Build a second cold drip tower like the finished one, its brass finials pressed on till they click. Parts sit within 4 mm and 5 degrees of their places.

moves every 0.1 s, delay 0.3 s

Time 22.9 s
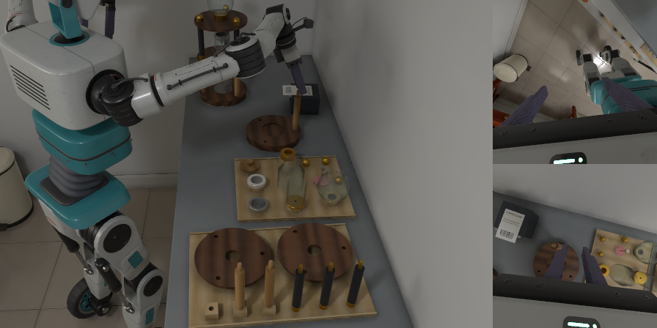C539 R546692582535594506515500401034e499627507 L374664613483597480575500433128e314620638

R495500446500517501500
R494499446499518501500
R494499448499517501500
R495500451499516501500
R496500459499513500500
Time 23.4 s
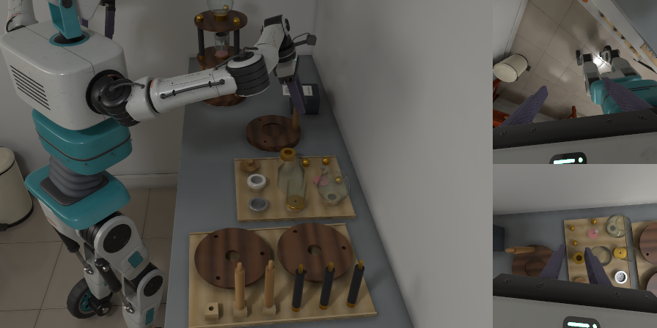C539 R543692549534594493479501402044e501626483 L374664613483597480575500433128e314620638

R497500472499509500500
R498501485499506500500
hold
R500500499
hold
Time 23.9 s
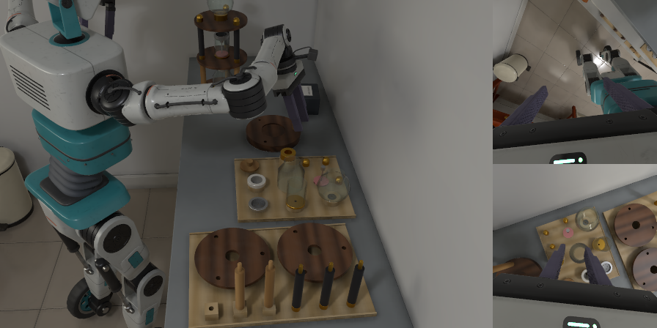C539 R541692528531594485457500410044e499630466 L374664613483597480575500433128e314620637

hold
B500500497
B500500490
B500500479
R501500499 B500500467
R501500498 B500500456
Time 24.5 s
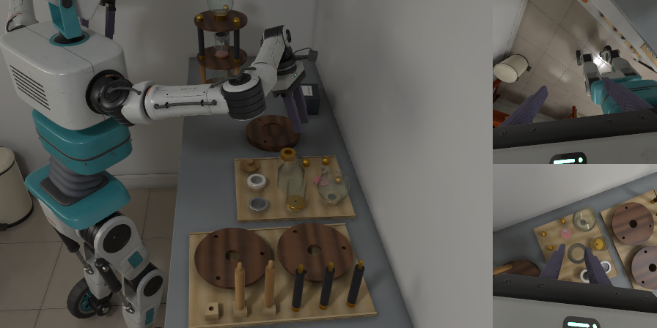C539 R541692526531594484455500411044e499630465 L375664613483597481574500433128e315620638

L501500500 B500500447
B500500439
R500500499 B500500433
B500500428
L500500499 B500500425
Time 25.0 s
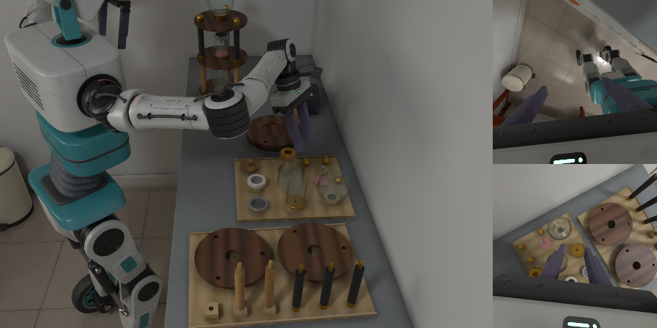C539 R540692499528594479441500419044e490630448 L390664612480597483563500422128e332620645

B500500423
B500500423
B500500425
B500500429
B500500434
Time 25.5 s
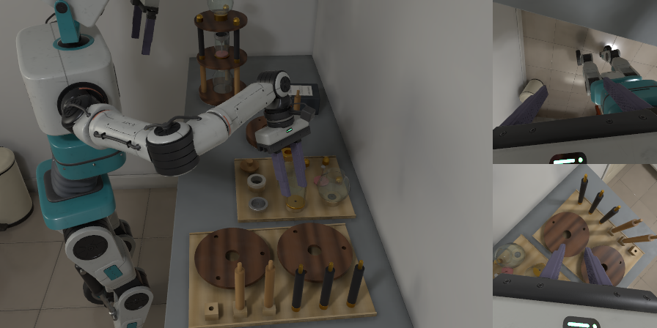C539 R528692453521594473421500439044e466630419 L415664603476596490538500408128e368620651

B500500441
B500500449
R500500501 B500500458
B500500469
L500500501 B500500480
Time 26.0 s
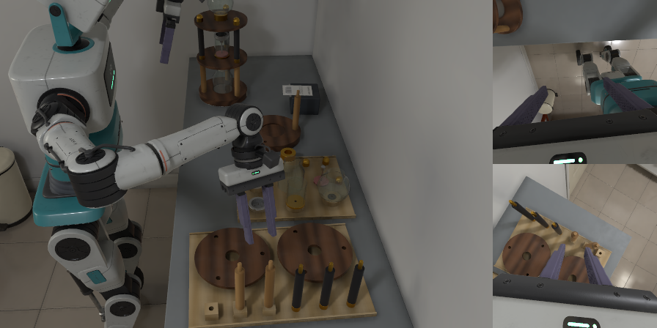C539 R506692416514594468408500461044e436630398 L435664590474596496514500401128e403620648

R501500501500500500500 B500500491
R501500502
hold
R500500500
L499500500
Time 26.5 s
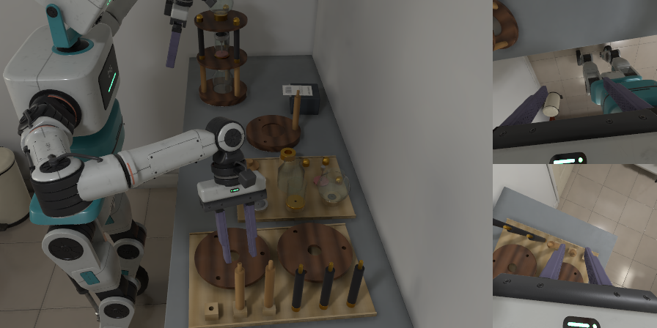C539 R497692406511594467405500469044e423630392 L441664585474597499505500400128e416620644

hold
hold
hold
R500506500
R500514500
R500523500
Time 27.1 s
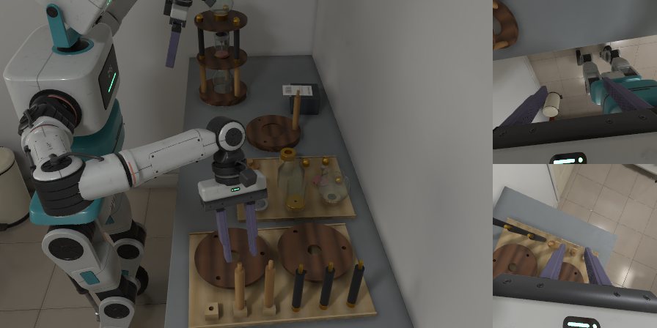C539 R497692406511594467405500469044e424630392 L441664585474597498505500400128e416620645

R500529500
R500532500
R500532500
R500532499
R500531499
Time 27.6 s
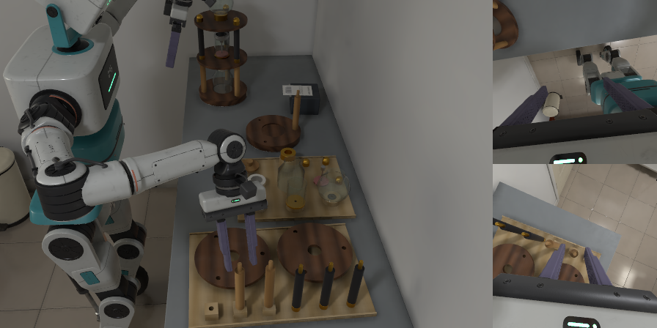C539 R497701406511594467405500469044e424633392 L441664585474597498505500400128e416620645

R500530500
R500527500e505505502
R500521500e504502502
R500514500
R500508500
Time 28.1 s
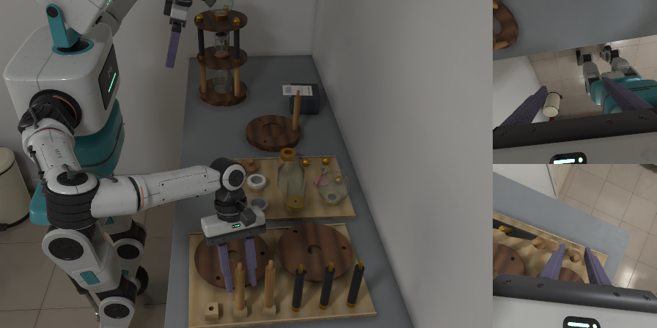C539 R497719406511594467405500469044e426638392 L441664585474597498505500400128e416620645

hold
hold
R500500500500500500470
hold
hold
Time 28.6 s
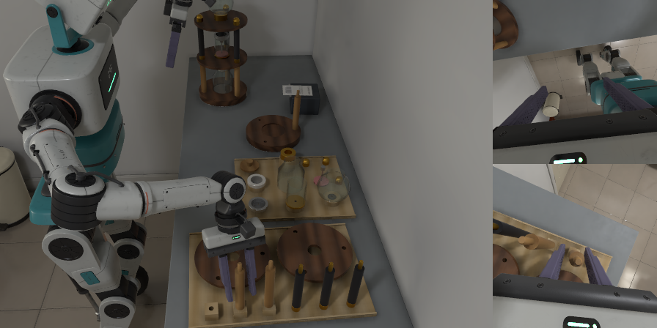C539 R497726406511594467405500469044e428639393 L441664585474597498505500400128e416620645

hold
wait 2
R500499500500500500492
R500492500
R500483501
R499474501
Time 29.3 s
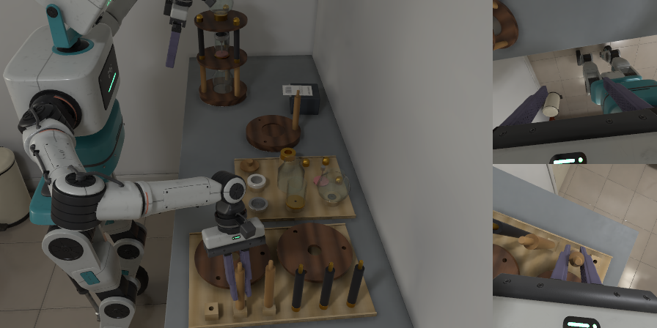C539 R497726406511594467405500469021e428639393 L441664585474597499505500400128e416620645

R500467501
R507462508500498500500
R514462519500496500500
R523471531500494501500
R530481540500492501500e531482525
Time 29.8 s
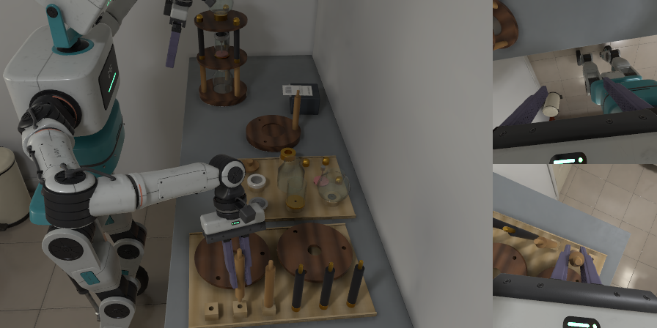C539 R497713406511594468405500468021e426637392 L441664585474597499505500400128e416620645

R532486543500491500500
R532487543500490499500
R530488542500491499500
R528488539500492499500
R522491529500494499500
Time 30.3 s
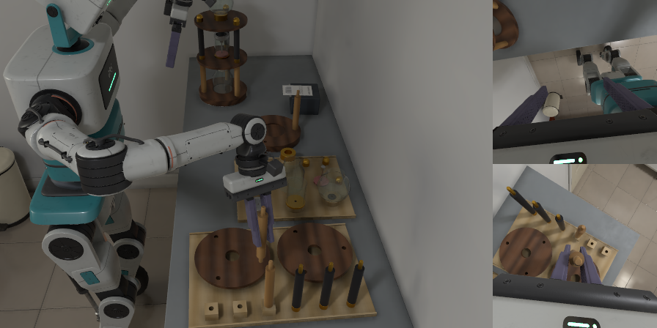C539 R512700426515594469411499455021e438628403 L441664585474597499505500400128e416620645

R514495519501496500500
R506498509501497500500
hold
hold
hold
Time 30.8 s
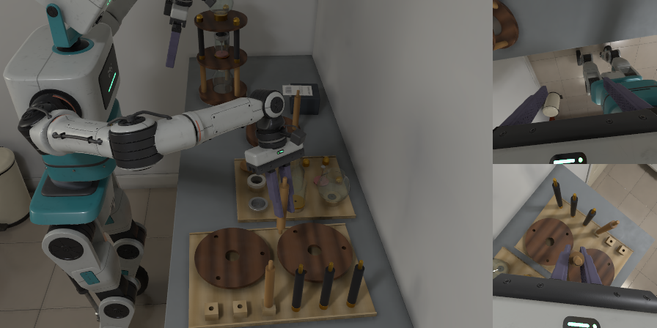C539 R523695442518594472416500445021e450626417 L441664585474597499505500400128e416620645

hold
B500500505
B500500513
B500500523
R501499501 B500500531
B500500540
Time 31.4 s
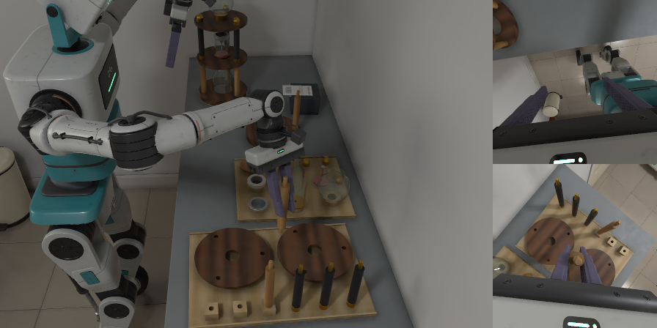C539 R524695443519594472417500444021e451626417 L440664585474597498506500400128e415620645

R500500501 L499500501 B500500548
B500500555
R500500501 B500500561
R500500501 B500500567
B500500572
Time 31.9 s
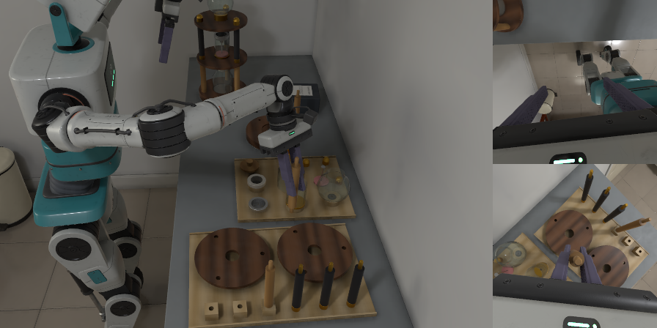C539 R533695463522594475425500434021e463626428 L431664593474597495519500402128e398620649

B500500576
B500500578
B500500579
B500500580
B500500580
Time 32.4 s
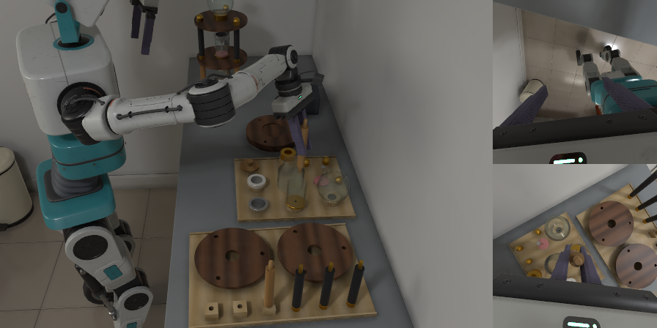C539 R541695502527594480442500418021e484626455 L412664605476597489541500409128e364620651

R500499501 B500500578
B500500574
R500500500 B500500571
B500500566
R500500499 B500500560
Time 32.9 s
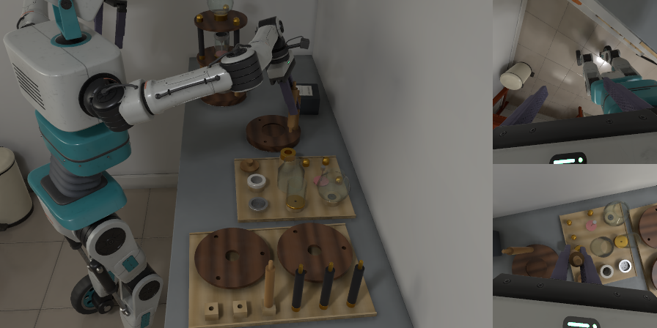C539 R538695558533594490472500404021e498626492 L382664613481597482569500427128e324620642

B500500554
B500500547
B500500539
R501500499 B500500530
L501500500 B500500521
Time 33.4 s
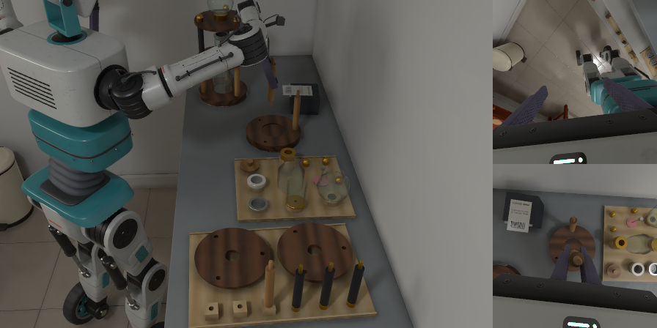C539 R523695597534594499497500400021e501626523 L359664612486597478584500446128e296620626

B500500512
R501500499 L501500500
hold
hold
hold
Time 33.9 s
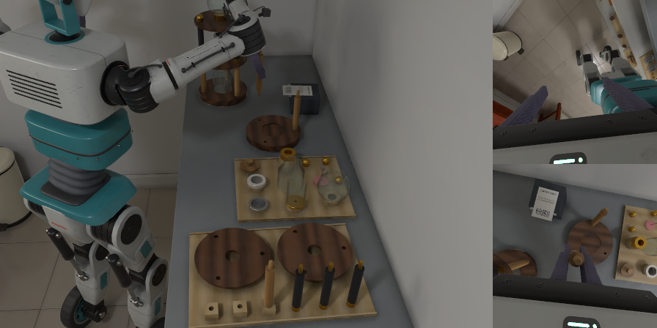C539 R514695612534594502507500400021e500626536 L349664610489597477590500455128e285620618

hold
R500506500
R500514499
R501525498
R501532498500501500500
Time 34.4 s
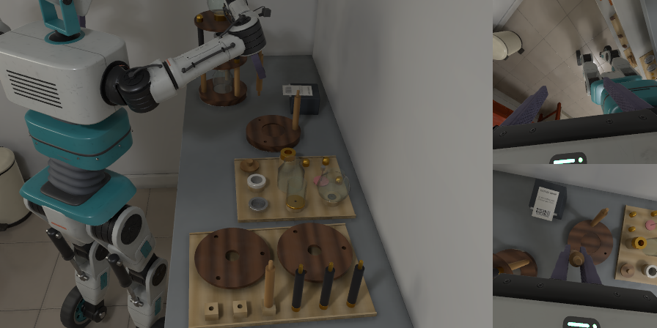C539 R515695611534594503507500400021e501626535 L349664610489597477590500455128e285620618

R501536499
R501535499
R501526499
R501517499
R500508499
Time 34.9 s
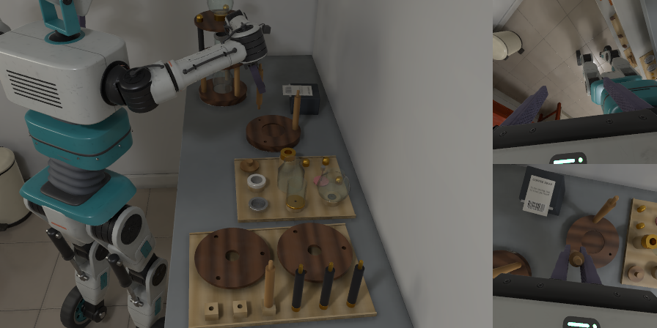C539 R515709611534594502506500400021e502632536 L349664610488597477590500455128e285620618

hold
hold
R500500500
hold
R501502500500501499500
R502506500
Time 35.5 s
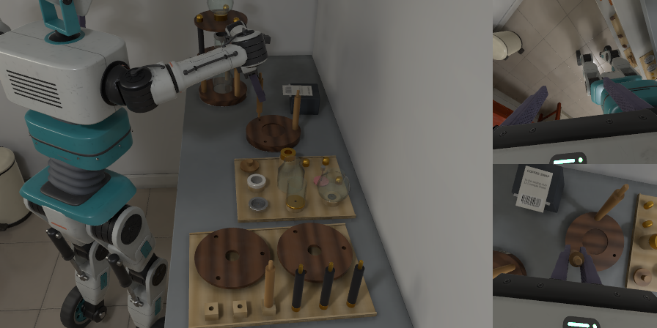C539 R515717610534594502507500400021e502635537 L349664610489597477590500455128e285620618

R501508499500500499500
R501508499
R500509500
R500511500
R500512500
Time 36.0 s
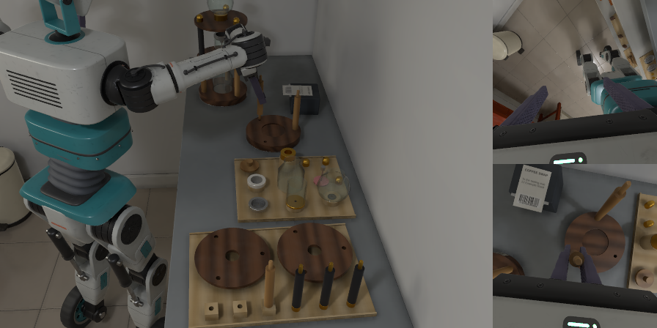C539 R516720610535594502506500400021e502636537 L349664610488597477590500455128e285620618

R500512500
R500509500
R500504501
hold
R500501500
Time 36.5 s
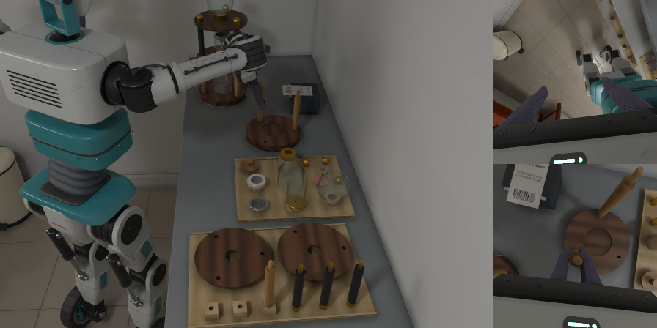C539 R516726610535594502506500400021e502639538 L349664610488597477590500455128e285620618

hold
R500501500500500500513
hold
hold
hold
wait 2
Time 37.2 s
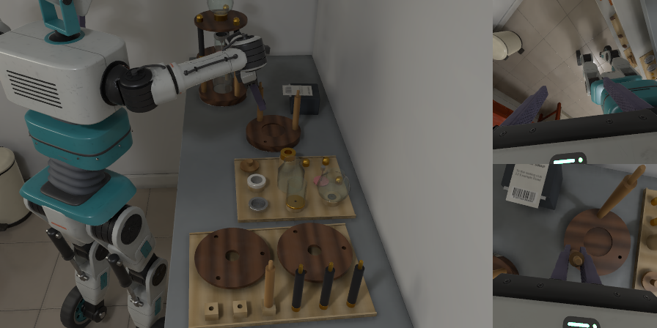C539 R516727610535594502506500400024e502640538 L349664610489597477590500455128e285620618

R500496500
R500488500
R500477500
R500467500e500483494
R500461500e499480494
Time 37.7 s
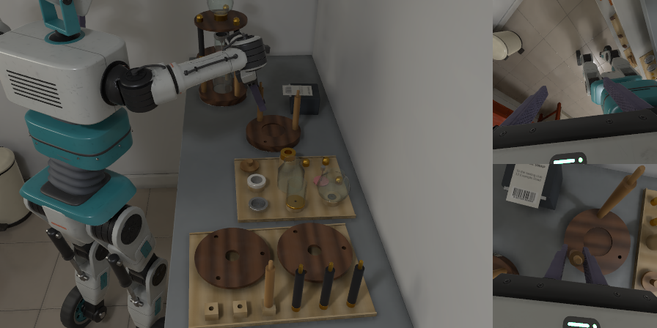C539 R516726610535594502506500400034e502640538 L349664610488597477590500455128e285620618

R500458500e498481495
R500458500
R500458500
R506464494
R517476484
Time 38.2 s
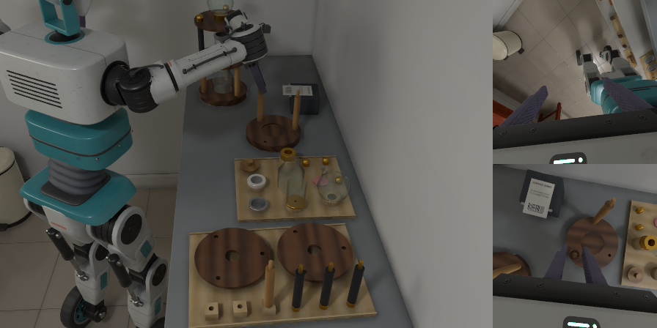C539 R516706610535594502506500400034e502631536 L349665610488597477590500455128e285620618

R528488474
R534495468500499501500
R536499466500499501510
R535499467
R528500472e505503475
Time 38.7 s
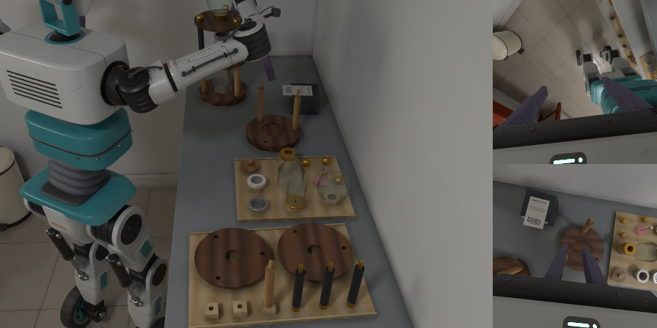C539 R525692602535594502506500400034e504626527 L349664610489597477590500455128e285620618

R519500481
R511500490
hold
hold
hold
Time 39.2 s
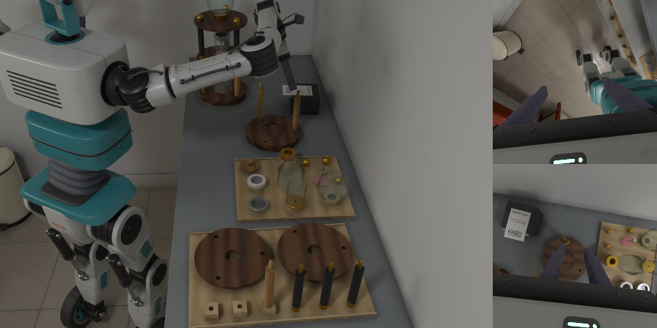C539 R539692588534594503507500400044e508629512 L349664610489597477590500455128e285620618

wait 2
R500500500 B500500498
B500500491
B500500482
B500500473
R501500499 L501500500 B500500465
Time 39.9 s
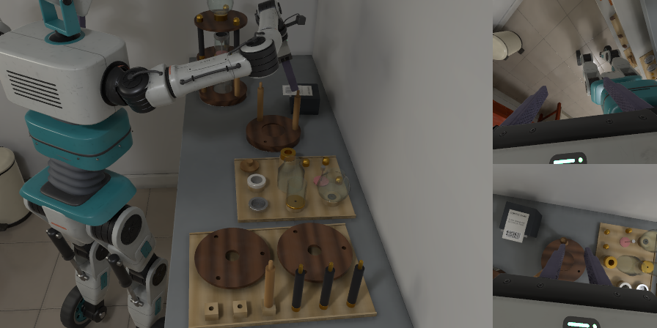C539 R540692587534594502507500400044e508629511 L350664610488597477589500455128e285620618

B500500456
R500500499 B500500448
R500500499 B500500441
B500500436
R500500499 B500500431
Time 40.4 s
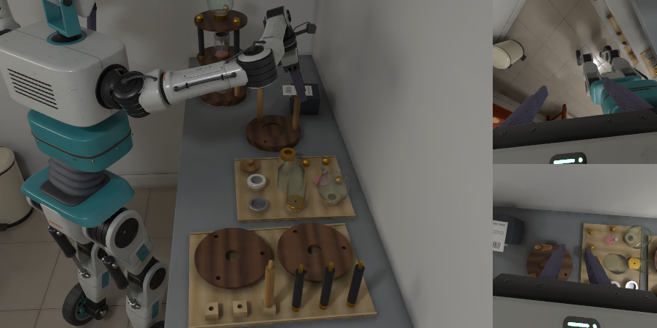C539 R547692567534594498495500400044e506629495 L360665612486597478584500445128e297620627

R500500499 L501500500 B500500426
B500500423
B500500421
B500500420
B500500420
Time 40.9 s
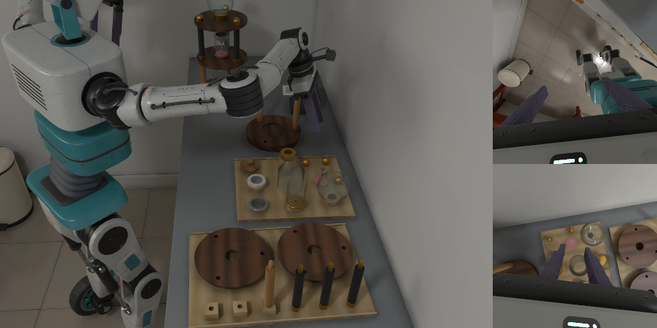C539 R553692522533594490470500405044e496629462 L384665613481596482567500426128e327620643

B500500422
B500500424
B500500427
B500500432
B500500437
